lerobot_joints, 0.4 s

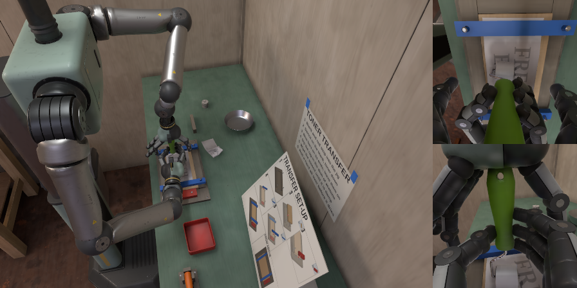R joints -5 27 -36 87 -49 32 84, 310 45 123, 11 99 5, 99 -11 2, 16, tips 0 -18 144, 23 17 146, 0 15 146, -23 16 145. L joints 84 13 -122 120 -62 -22 8, 310 50 112, 0 -2 -100, 100 -8 0, 120, tips 0 69 145, 23 -102 129, 0 -68 146, -23 -103 129. Torso joints 908. Base. Camera 343 -834 1108, 11 66 -74, 98 -20 -2
{"right_j1.pos": -5.5, "right_j2.pos": 27.0, "right_j3.pos": -35.5, "right_j4.pos": 87.1, "right_j5.pos": -48.8, "right_j6.pos": 32.2, "right_j7.pos": 84.2, "right_grip.pos": 12, "right_thumb_x.pos": 0.0, "right_thumb_y.pos": -18.0, "right_thumb_z.pos": 144.3, "right_index_x.pos": 23.0, "right_index_y.pos": 16.5, "right_index_z.pos": 145.8, "right_middle_x.pos": 0.0, "right_middle_y.pos": 15.3, "right_middle_z.pos": 145.7, "right_ring_x.pos": -23.0, "right_ring_y.pos": 15.6, "right_ring_z.pos": 145.3, "left_j1.pos": 83.7, "left_j2.pos": 13.2, "left_j3.pos": -122.1, "left_j4.pos": 119.6, "left_j5.pos": -61.9, "left_j6.pos": -21.6, "left_j7.pos": 8.2, "left_grip.pos": 95, "left_thumb_x.pos": 0.0, "left_thumb_y.pos": 69.3, "left_thumb_z.pos": 144.7, "left_index_x.pos": 23.0, "left_index_y.pos": -102.5, "left_index_z.pos": 129.4, "left_middle_x.pos": 0.0, "left_middle_y.pos": -68.1, "left_middle_z.pos": 146.5, "left_ring_x.pos": -23.0, "left_ring_y.pos": -102.8, "left_ring_z.pos": 128.8, "t1.pos": 907.8, "forward.pos": 0.0, "left.pos": 0.0, "turn_left.pos": 0.0}

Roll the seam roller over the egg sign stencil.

{"right_j1.pos": 1.2, "right_j2.pos": 23.8, "right_j3.pos": -40.1, "right_j4.pos": 82.3, "right_j5.pos": -52.2, "right_j6.pos": 31.5, "right_j7.pos": 84.1, "right_grip.pos": 1, "right_thumb_x.pos": 0.0, "right_thumb_y.pos": 8.9, "right_thumb_z.pos": 131.2, "right_index_x.pos": 23.0, "right_index_y.pos": -1.0, "right_index_z.pos": 138.5, "right_middle_x.pos": 0.0, "right_middle_y.pos": 3.3, "right_middle_z.pos": 141.5, "right_ring_x.pos": -23.0, "right_ring_y.pos": -0.3, "right_ring_z.pos": 138.7, "left_j1.pos": 83.5, "left_j2.pos": 18.5, "left_j3.pos": -123.7, "left_j4.pos": 121.2, "left_j5.pos": -60.7, "left_j6.pos": -22.8, "left_j7.pos": 10.1, "left_grip.pos": 95, "left_thumb_x.pos": 0.0, "left_thumb_y.pos": 69.1, "left_thumb_z.pos": 145.4, "left_index_x.pos": 23.0, "left_index_y.pos": -101.8, "left_index_z.pos": 129.5, "left_middle_x.pos": 0.0, "left_middle_y.pos": -68.3, "left_middle_z.pos": 146.7, "left_ring_x.pos": -23.0, "left_ring_y.pos": -102.8, "left_ring_z.pos": 128.9, "t1.pos": 906.4, "forward.pos": 0.1, "left.pos": 0.1, "turn_left.pos": 0.0}
